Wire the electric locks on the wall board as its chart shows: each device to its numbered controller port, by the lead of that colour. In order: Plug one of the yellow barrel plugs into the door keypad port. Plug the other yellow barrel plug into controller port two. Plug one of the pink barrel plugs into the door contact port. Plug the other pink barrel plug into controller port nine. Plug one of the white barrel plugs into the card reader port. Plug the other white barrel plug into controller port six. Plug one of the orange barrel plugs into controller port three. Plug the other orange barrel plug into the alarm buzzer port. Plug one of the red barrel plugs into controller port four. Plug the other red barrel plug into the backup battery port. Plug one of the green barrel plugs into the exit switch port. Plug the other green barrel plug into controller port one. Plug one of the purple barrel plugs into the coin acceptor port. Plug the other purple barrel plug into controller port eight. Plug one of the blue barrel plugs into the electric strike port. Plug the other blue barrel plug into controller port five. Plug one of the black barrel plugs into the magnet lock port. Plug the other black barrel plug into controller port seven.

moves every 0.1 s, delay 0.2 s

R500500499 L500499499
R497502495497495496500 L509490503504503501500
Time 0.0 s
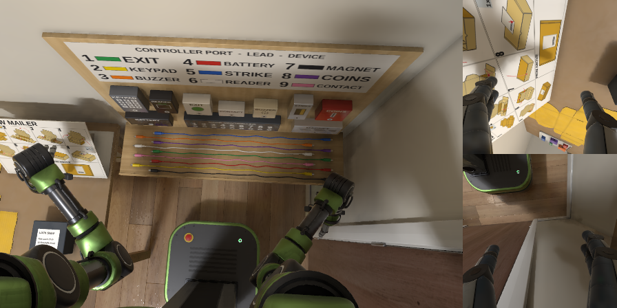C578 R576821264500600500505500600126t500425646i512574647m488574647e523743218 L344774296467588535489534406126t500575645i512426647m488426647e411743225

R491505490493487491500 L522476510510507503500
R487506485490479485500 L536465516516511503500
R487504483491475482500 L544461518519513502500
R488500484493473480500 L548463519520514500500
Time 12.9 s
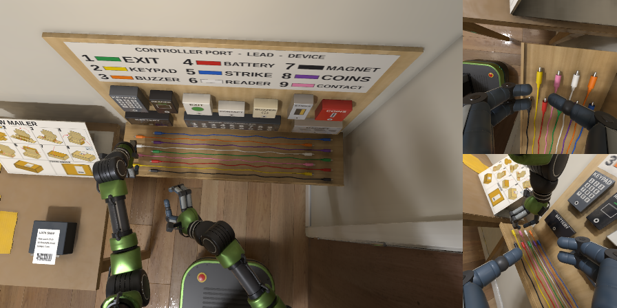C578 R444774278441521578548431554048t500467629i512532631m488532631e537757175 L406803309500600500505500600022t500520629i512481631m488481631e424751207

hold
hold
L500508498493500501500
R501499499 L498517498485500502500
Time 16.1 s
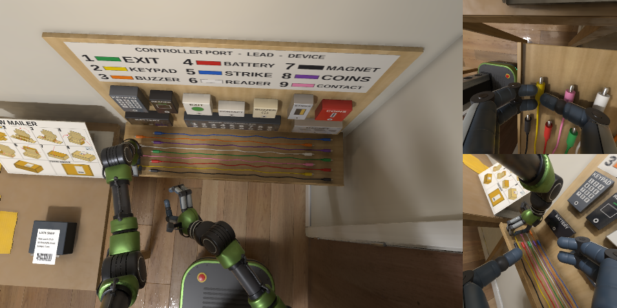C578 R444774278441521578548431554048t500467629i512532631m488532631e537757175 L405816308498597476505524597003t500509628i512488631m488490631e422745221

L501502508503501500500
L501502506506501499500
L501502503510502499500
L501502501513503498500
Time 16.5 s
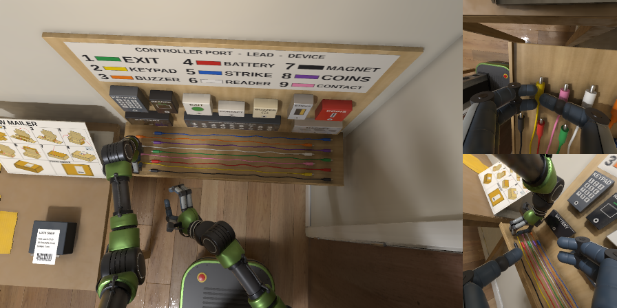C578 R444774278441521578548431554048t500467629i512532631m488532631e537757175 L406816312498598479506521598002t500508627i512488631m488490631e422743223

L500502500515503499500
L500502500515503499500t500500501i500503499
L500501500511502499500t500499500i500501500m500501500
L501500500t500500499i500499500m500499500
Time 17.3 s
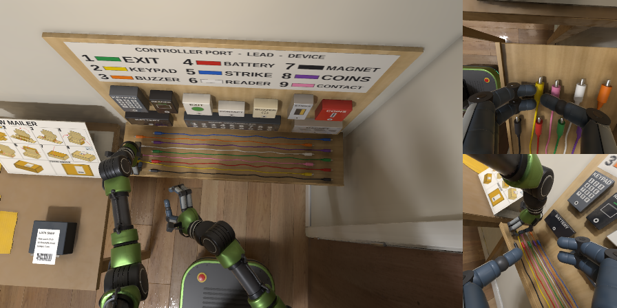C578 R444774278441521578548431554048t500467629i512532631m488532631e537757175 L406816313500600500510500599005t500510627i512487631m488488631e423749212

L503479498500498500500t500508501i500495500
L504476498500497500500
L505474499500496500500t500503501
L505474499500496500500
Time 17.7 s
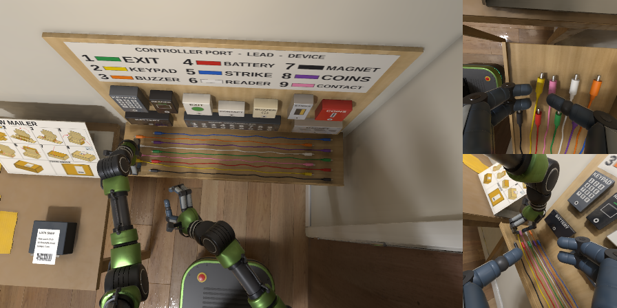C578 R444774278441521578548431554048t500467629i512532631m488532631e537757175 L406811313500600500509500600021t500519629i512481631m488481631e423750211

L504481499
hold
hold
hold
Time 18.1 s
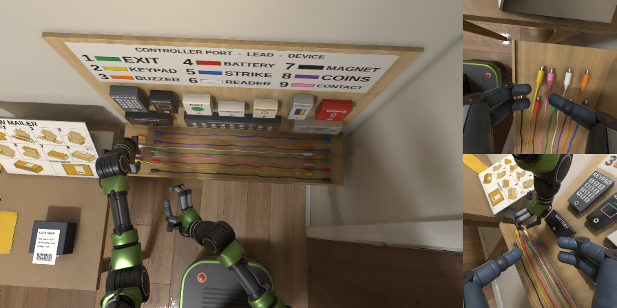C578 R444774278441521578548431554048t500467629i512532631m488532631e537757175 L407803313500600500505500600024t500520629i512480631m488480631e424750210

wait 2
L498508498500506500500i500501499m500501499
L496516497500511500500
L495521497500512500500i500501500m500501500
L497521498500509500500
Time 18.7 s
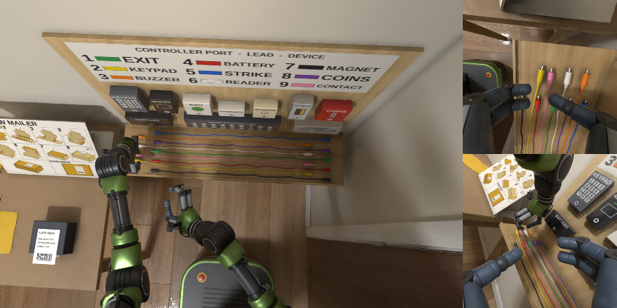C578 R444774278441521578548431554048t500467629i512532631m488532631e537757175 L407803313500600500506500600023t500521629i512480631m488480631e424750210

L498519498500505500500
L500517498
L500514498
L501512499
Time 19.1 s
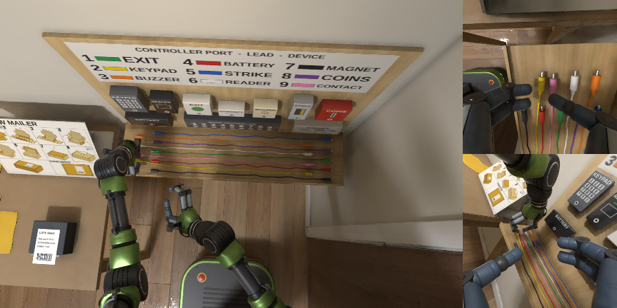C578 R444774278441521578548431554048t500467629i512532631m488532631e537757175 L406811312500600500518500598023t500521629i512481631m488481631e422750211

L501512499
L501511499
L501510499
L501509500t500503503
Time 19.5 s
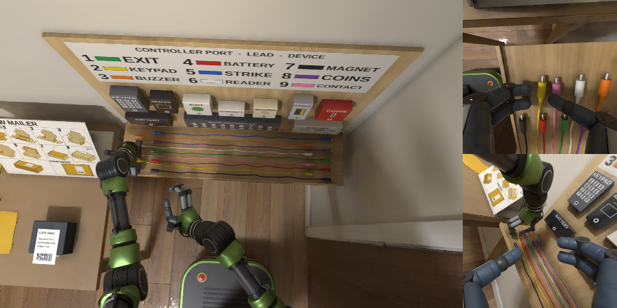C578 R444774278441521578548431554048t500467629i512532631m488532631e537757175 L406815313500600501518499598020t500518627i512481631m488481631e422749211

hold
Lt500502505i500504500m500504500
Lt500500505i500505500m500505500
L500506498t500500505i500505500m500505500
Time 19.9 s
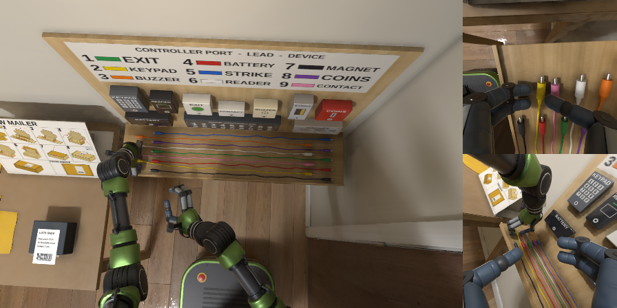C578 R444774278441521578548431554048t500467629i512532631m488532631e537757175 L406816313500600501518499598016t500514625i512481631m488481631e422749212

Lt500500504i500505500m500505500
Lt500502502i500505500m500505500
Li500499500m500505500
Lt500501501i500501500m500501500
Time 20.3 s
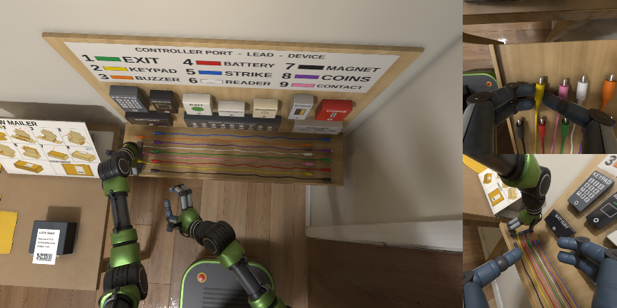C578 R444774278441521578548431554048t500467629i512532631m488532631e537757175 L406817313500600500518500598008t500512628i512486631m488487631e422749212

Lt500499500i500501499m500500499
Lt500497499i500503499m500501499
hold
hold
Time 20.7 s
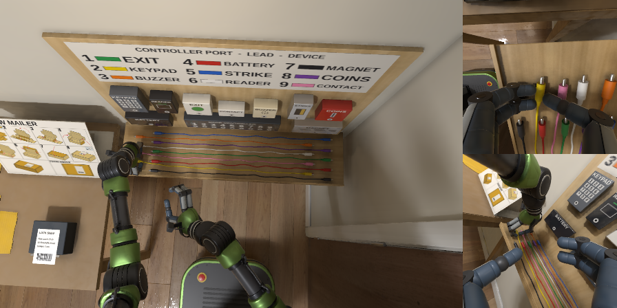C578 R444774278441521578548431554048t500467629i512532631m488532631e537757175 L406817313500600500518500598007t500512628i512487631m488489631e422749212

L500499498
L500496498
L500494498
L500491498
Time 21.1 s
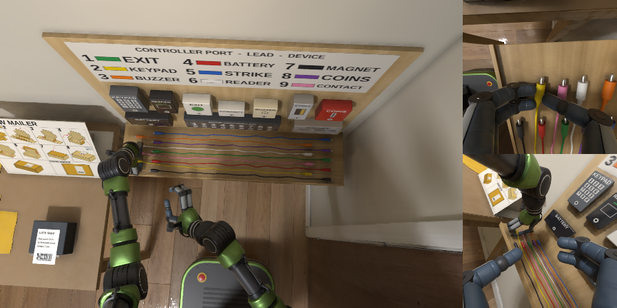C578 R444774278441521578548431554048t500467629i512532631m488532631e537757175 L406817313500600500518500598007t500511628i512487630m488489630e422749212

L500490498
L501491498
L501494499
hold
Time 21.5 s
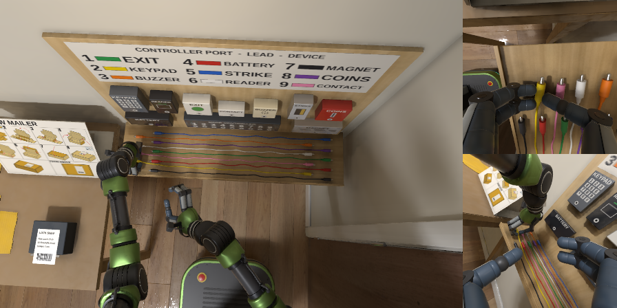C578 R444774278441521578548431554048t500467629i512532631m488532631e537757175 L406815312500600500518500598007t500511628i512487631m488488630e422749211

hold
hold
hold
L500489497501500504500
L499479495502500508500
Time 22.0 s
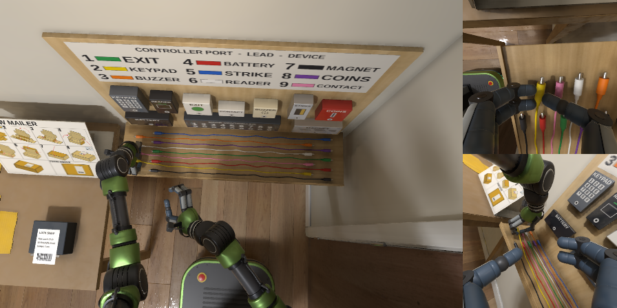C578 R444774278441521578548431554048t500467629i512532631m488532631e537757175 L406814312500600500518500598007t500511628i512487631m488488630e422749211

L498471494502500512500
L498467494503500513500
L498466494503500514500
L498466494503500514500
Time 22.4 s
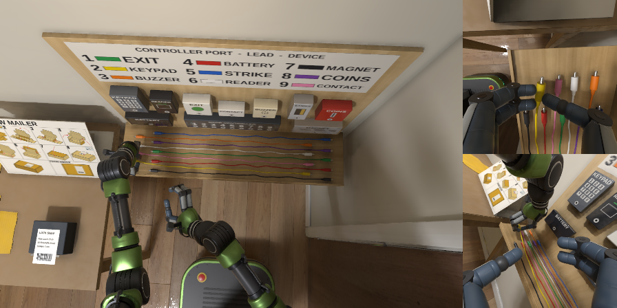C578 R444774278441521578548431554048t500467629i512532631m488532631e537757175 L405807311491600502518500598007t500511628i512487631m488488630e424751209

L498466494502500515500
L498466494502500515500
L498466495503500515500
L498465494503500514500
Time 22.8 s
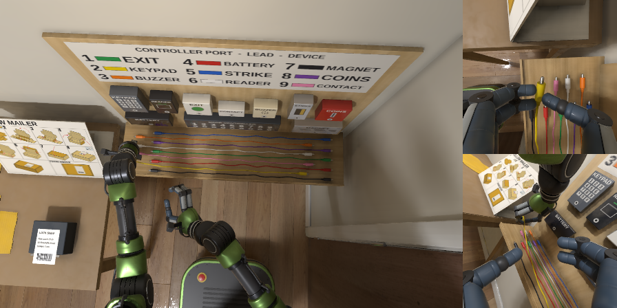C578 R444774278441521578548431554048t500467629i512532631m488532631e537757175 L404796310475597505518500598007t500511628i512487631m488488630e426752205

L499463493503500513500
L499459493504500512500
L500455493505500512500
L501453492506499511500
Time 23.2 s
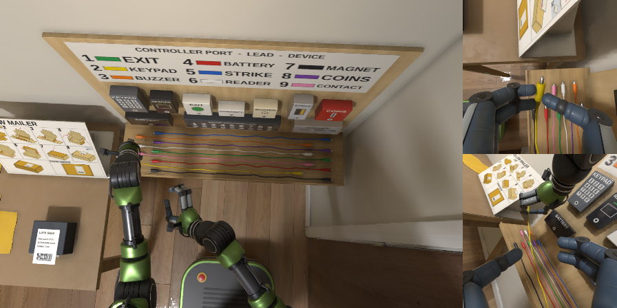C578 R444774278441521578548431554048t500467629i512532631m488532631e537757175 L402782308458590509519499598007t500511628i512487631m488488630e429753202

L501452492506499511500
L501452492506499511500
L501451492506500511500
L501451492506500511500
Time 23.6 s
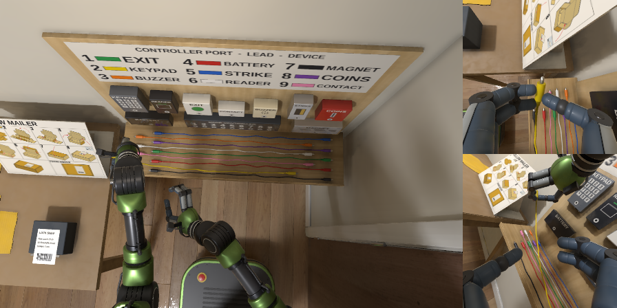C578 R444774278441521578548431554048t500467629i512532631m488532631e537757175 L402768306448584514518495598006t500511628i512487631m488488630e430754200

L501451491506500511500
L501451491506499511500
L501451492506499510500
L501452492506499510500
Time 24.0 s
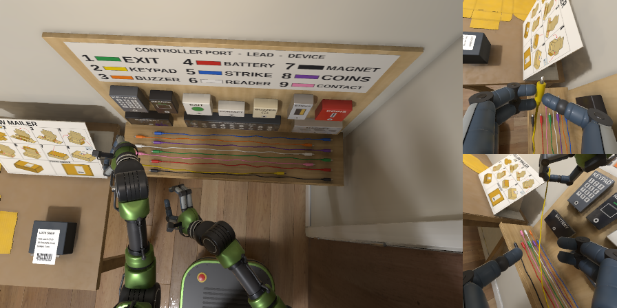C578 R444774278441521578548431554048t500467629i512532631m488532631e537757175 L402750303437575520520490598006t500511628i512487631m488488631e432754200

L501452492506500510500
L501452492506500511500
L501451492506499511500
L501454492506499510500
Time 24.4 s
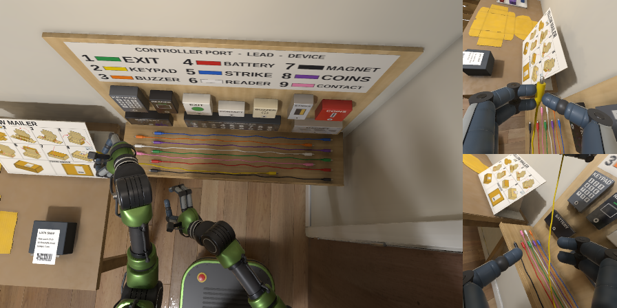C578 R444774278441521578548431554048t500467629i512532631m488532631e537757175 L402736301429566525520486597006t500511628i512487631m488488631e433753202

L500467493504499507500
hold
L500493498
hold
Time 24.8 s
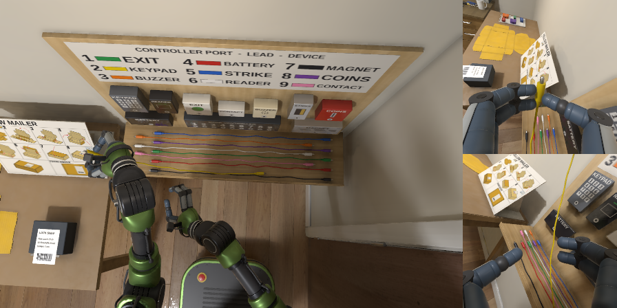C578 R444774278441521578548431554048t500467629i512532631m488532631e537757175 L402722299423557528521482596006t500511628i512487631m488488631e434752205

hold
hold
hold
hold
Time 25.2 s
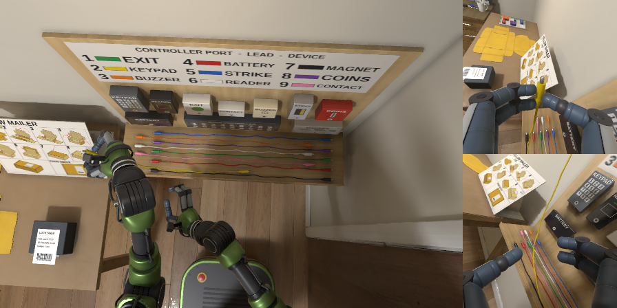C578 R444774278441521578548431554048t500467629i512532631m488532631e537757175 L402721299422557528521482596006t500511628i512487631m488488631e435752205

hold
hold
R490488507499499503500
R479478515497498505500
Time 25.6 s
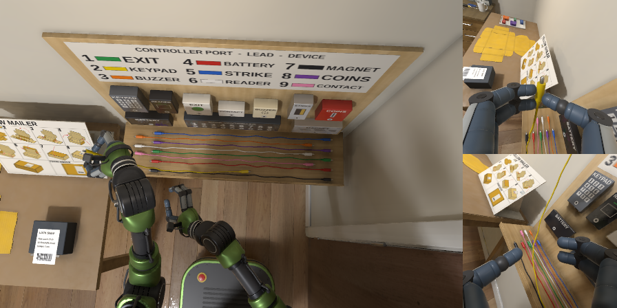C578 R444774278441521578548431554048t500467629i512532631m488532631e537757175 L402721299422557528521482596006t500511628i512487631m488488631e435752205

R471469521496498508500
R469467523495498508500
R469466523495498509500
R469466523495498509500
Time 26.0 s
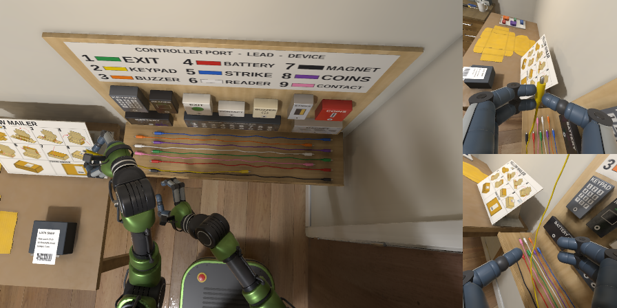C578 R437767283439520576551436557048t500467629i512532631m488532631e533756180 L402721299422557528521482596006t500511628i512487631m488488631e435752205

R469469523495498508500
R469473525496498507500
R470483527
R471493529
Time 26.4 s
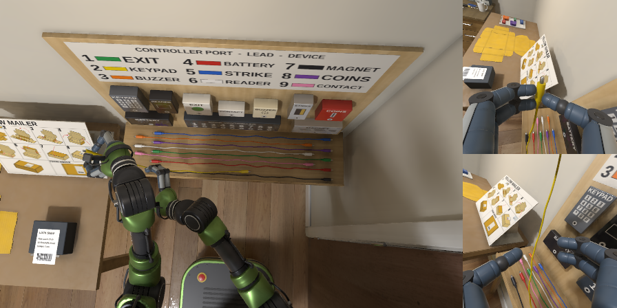C578 R426756291435518574556445562048t500467629i512532631m488532631e524753191 L402721299422557528521482596006t500511628i512487631m488488631e435752205

R472500531499500501500
R472502531 L501500499500501499500
R473502531 L500504498499503494500
R475502528501500499500 L499508498497506488500
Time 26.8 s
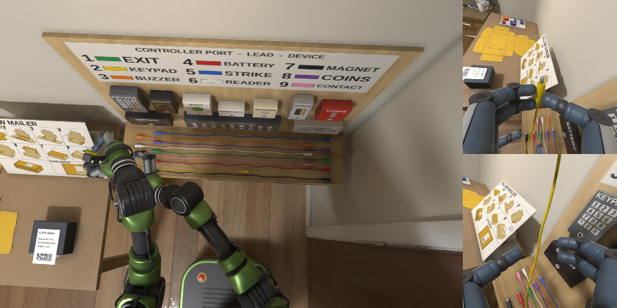C578 R416754301434517573557448564048t500467629i512532631m488532631e516748202 L402721299422557528521482596006t500511628i512487631m488488631e435752205

R489500519505501495500 L498511498496508483500
R505497509509501491500 L497512498495509481500
R518495501512501487500 L498512498495509480500
R523493498513502486500 L498513498495509480500
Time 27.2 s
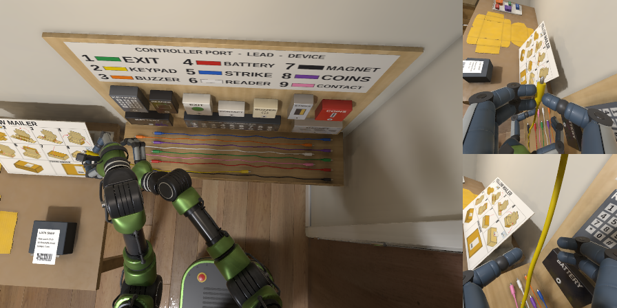C578 R409755311435517574555442561048t500467629i512532631m488532631e508740211 L401725300435570531526482595006t500511628i512487631m488488631e432752206

R524493498513502485500 L498513498495509480500
R524493498513502485500 L498514498495509480500
R523493498513502485500 L499515499494509480500
R523492498513503485500 L501518499494509481500
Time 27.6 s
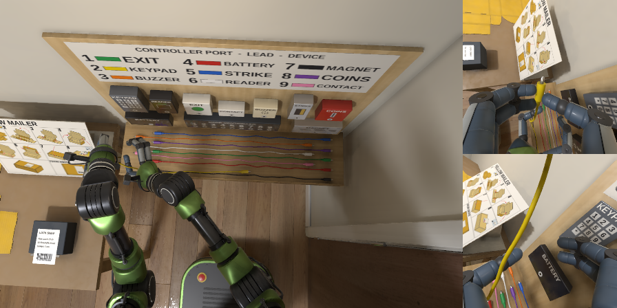C578 R416753310439516577546428551048t500467629i512532631m488532631e510743209 L401730299454583532531481593006t500511628i512487631m488488631e428751208

R521487498512504485500 L506522499492509482500
R519482498510505486500 L510525499492508484500
R517477498509506487500 L512527500491508485500
R516476499508506487500 L513528500491508486500
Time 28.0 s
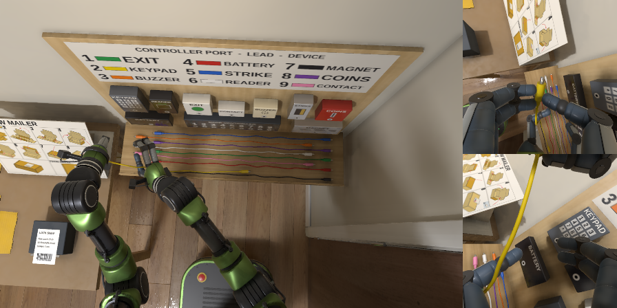C578 R423750310444515581533414539048t500467629i512532631m488532631e513745205 L402737299476593529536481591006t500511628i512487631m488488631e423751209

R516475499508506487500 L513529500491508486500
R515474499507507487500 L513529500491509486500
R515474499507507487500 L513529500491509486500
R514476498507506488500 L513529500491508486500
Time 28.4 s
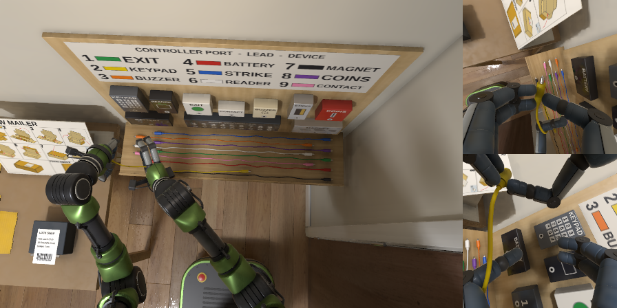C578 R429742310451515586522406528048t500467629i512532631m488532631e512746204 L406747300495598520542484589006t500511628i512487631m488488631e421750209

R511483499505504491500 L513529501491508486500
R507490499 L512527501492508487500
L509519500494506490500
R501498499501501500500 L505510499497503495500
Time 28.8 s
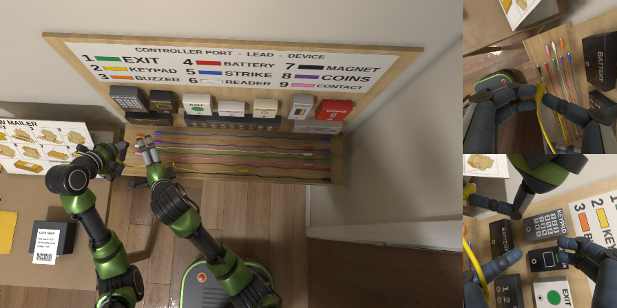C578 R433736310458514590511403520048t500467629i512532631m488532631e510745204 L411757300512599509548486587006t500511628i512487631m488489630e419750209

hold
R501499498
hold
hold
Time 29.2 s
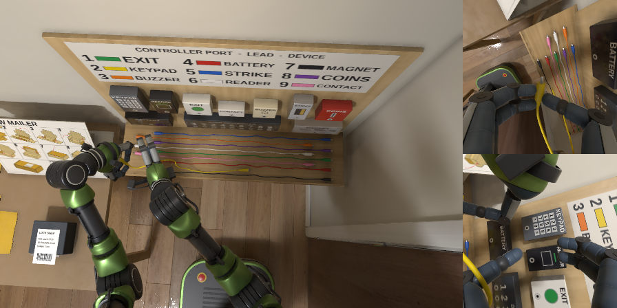C578 R433735311460514590510402519048t500467629i512532631m488532631e510745204 L413761300519598505550486585006t500511628i512487631m488489630e418749210

hold
hold
hold
hold
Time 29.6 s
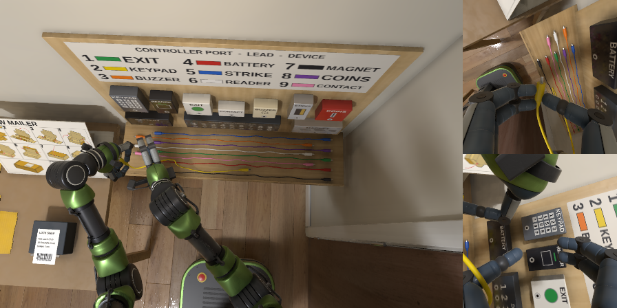C578 R433735311460514590510402519048t500467629i512532631m488532631e510745204 L413761300519598505550486585006t500511628i512487631m488489630e418749210

hold
hold
Rt500500501
Lm500501500
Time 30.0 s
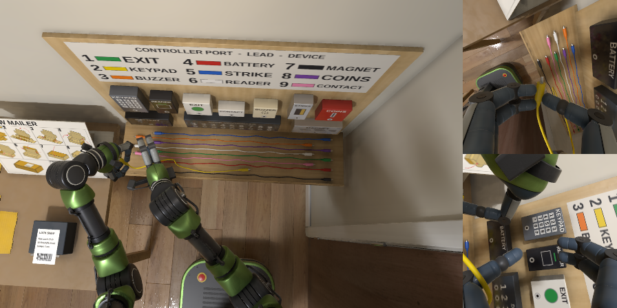C578 R433735311460514590510402519048t500467629i512532631m488532631e510745204 L413761300519598505550486585006t500511628i512487631m488489630e418749210

Lt500499500i500501500m500501500
Lt500501500i500499500m500499500
Rt500500499 Lt500503500i500497500m500497500
Lt500504500i500496500m500496500
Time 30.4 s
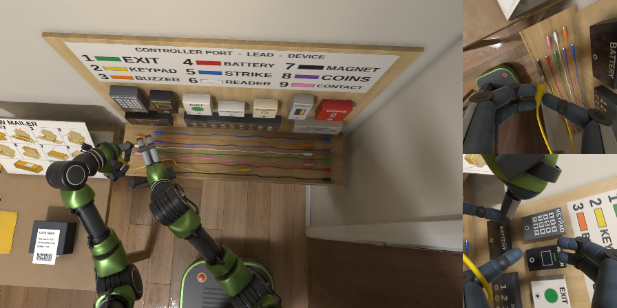C578 R433735311460514590510402519048t500467630i512532631m488532631e510745204 L413761300519598505550486585007t500512629i512487631m488488631e418749210

Lt500510501i500491500m500490500
Lt500510501m500491500
hold
hold
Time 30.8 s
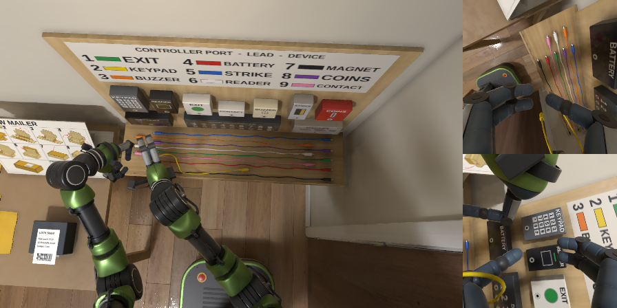C578 R433735311460514590510402519048t500467629i512532631m488532631e510745204 L413761300519598505550486585024t500521629i512479631m488480631e418749210

hold
L501499497503502501500
L501500492511507506500
L500502486519512511500
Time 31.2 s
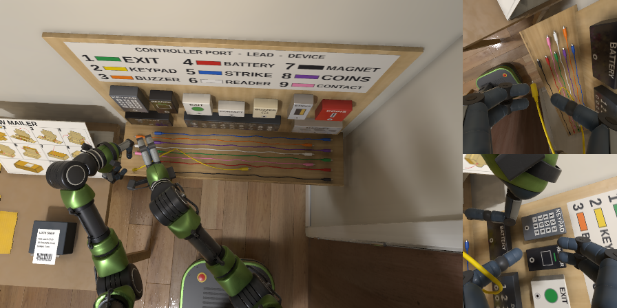C578 R433735311460514590510402519048t500467629i512532631m488532631e510745204 L413761300519598505551486585029t500524630i512477631m488477631e418749210

L500503482525515515500
L499503480528515517500
L499503480529514519500
L499503480528513520500
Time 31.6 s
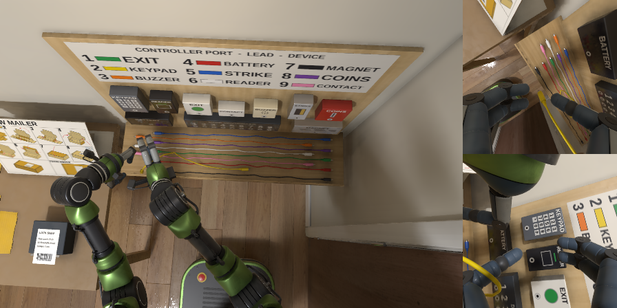C578 R433735311460514590510402519048t500467629i512532631m488532631e510745204 L412762296508597524564476573030t500524630i512477631m488477631e421753201

L501505480527512521500
L504507480526513522500
L512512480523517522500
L520516479520521522500
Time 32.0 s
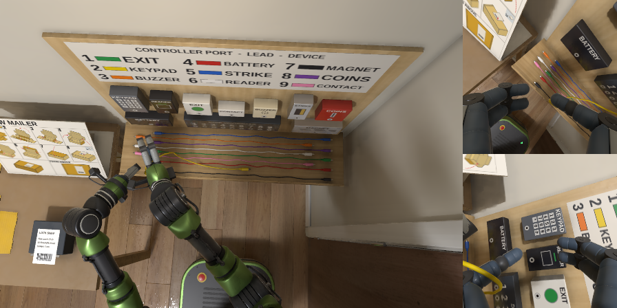C578 R433735310460514590510402519048t500467629i512532631m488532631e510745204 L411763291493584554580473554030t500524630i512477631m488477631e428757181

L527520479517525521500
L532522479516527519500
L534524479517528518500
L531522481516525515500
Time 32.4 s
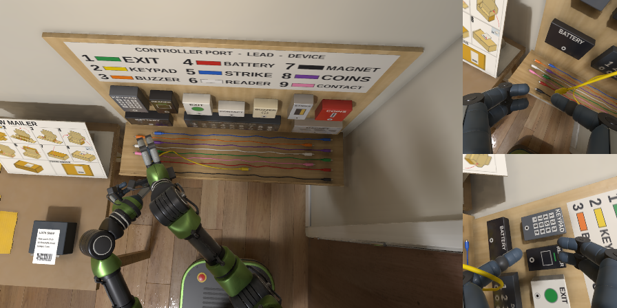C578 R433735310460514590510402519048t500467629i512532631m488532631e510745204 L418769285490567573595485527030t500524630i512477631m488477631e435757162

L522515486511517510500
hold
hold
hold
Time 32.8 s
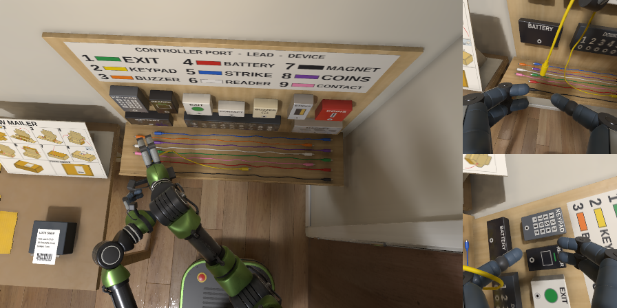C578 R433735310460514590510402519048t500467629i512532631m488532631e510745204 L427775279501553585600500499030t500524630i512477631m488477631e439755151

hold
hold
hold
L502498507501500503500t500499500i500501500m500501500
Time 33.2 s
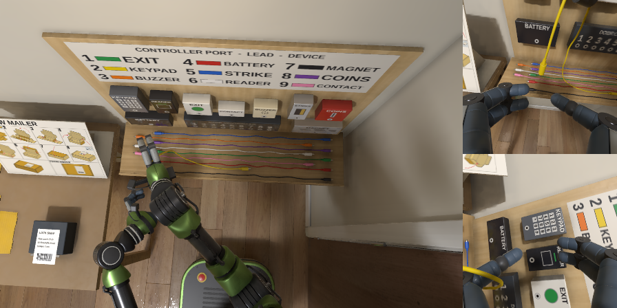C578 R433735311460514590510402519048t500467629i512532631m488532631e510745204 L428775279501553585600500499030t500524630i512477631m488477631e439755151

L503498515503500506500
L504497521503500508500
L504498521503501508500
L503497515
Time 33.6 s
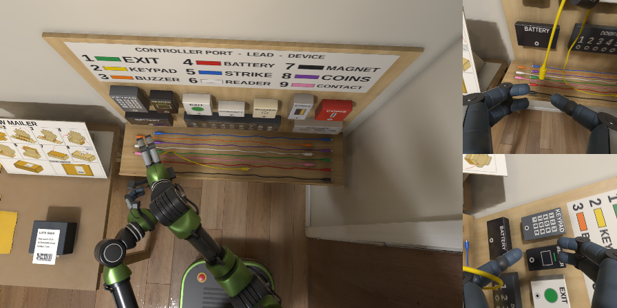C578 R433735310460514590510402519048t500467629i512532631m488532631e510745204 L428775283498551586600505499028t500523630i512478631m488478631e437755154

hold
L502498501501500501500
hold
hold
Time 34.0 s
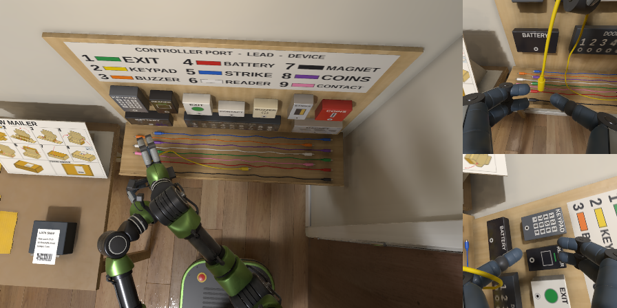C578 R433735311460514590510402519048t500467629i512532631m488532631e510745204 L428775287497550587600509498028t500523630i512478631m488478631e436756157

hold
L501500504500500501500t500499500i500501500m500501500
L502500508
L503500512499500502500
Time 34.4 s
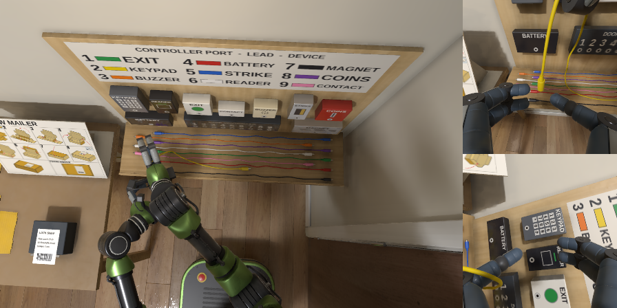C578 R433735310460514590510402519048t500467629i512532631m488532631e510745204 L429775288496550587599510498027t500523630i512478631m488478631e436756157

L504500512499500502500
L504499513499500503500
L503499512
L502499508
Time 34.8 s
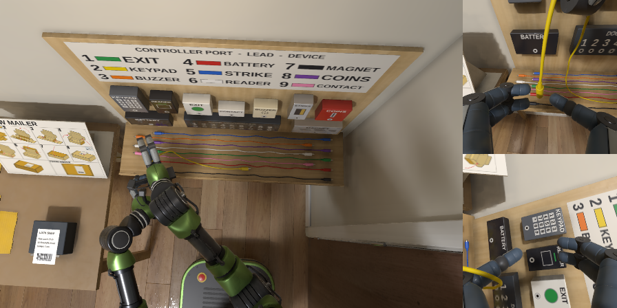C578 R433735311460514590510402519048t500467629i512532631m488532631e510745204 L429775292495550586599512498026t500522629i512479631m488479631e434757161

L501499504500499501500
hold
Lt500496500i500505500m500504500
Lt500495500m500505500
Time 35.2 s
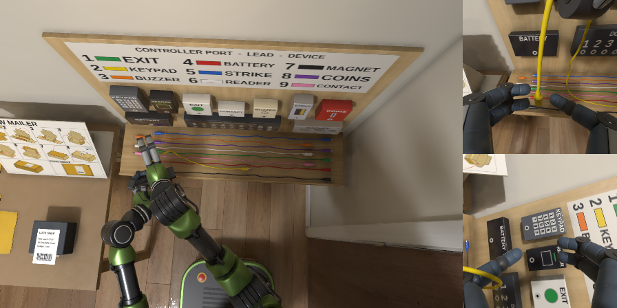C578 R433735311460514590510402519048t500467629i512532631m488532631e510745204 L430775294494551586599514499026t500522629i512479631m488479631e433757163

Lt500495500i500506500m500505500
Lt500495500i500506500m500505500
Lt500495500i500506500m500505500
Lt500495500i500506500m500505500
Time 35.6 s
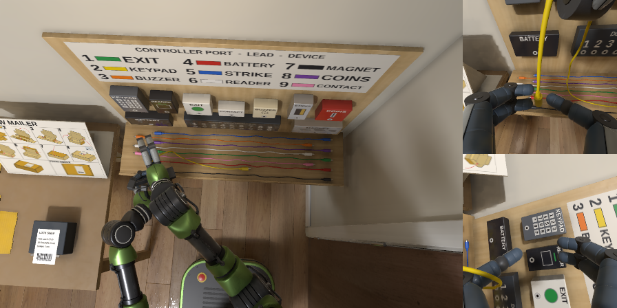C578 R433735310460514590510402519048t500467629i512532631m488532631e510745204 L430775294494551586599514499016t500517629i512484631m488484631e433757163

Lt500495500i500506500m500505500
Lt500497500i500506499m500505500
Lt500497498i500503498m500502499
Lt500491494i500506496m500506496
